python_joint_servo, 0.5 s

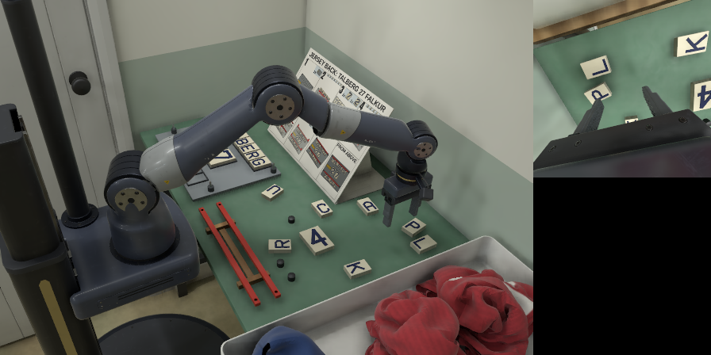R joints 21 62 45 1 73 67, 641 -219 77, 0 1 -100, -100 -2 0, 72. Torso joints 480. Base. Camera -82 -910 925, 36 70 -61, 89 -46 0
arm.servo_j([0.365, 1.090, 0.783, 0.011, 1.273, 1.178])
arm.gripper.move(0.072)
torso.move(0.480)
base.move(0.000, 0.000, 0.000)

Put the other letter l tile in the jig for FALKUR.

arm.servo_j([0.418, 1.332, 0.329, 0.006, 1.478, 1.126])
